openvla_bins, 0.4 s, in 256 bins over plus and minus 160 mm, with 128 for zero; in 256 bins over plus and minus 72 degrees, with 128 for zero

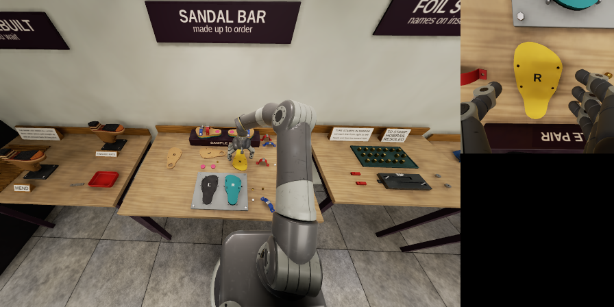R 70 15 1049, 0 65 76, -100 -6 5, 118, tips 0 -72 176, 30 70 178, 0 70 178, -30 70 178. Base. Camera 1701, 0 -65 -76

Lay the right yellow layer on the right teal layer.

127 139 141 128 128 128 199 128 128 128 128 128 128 128 128 128 128 128 128 128 128 128
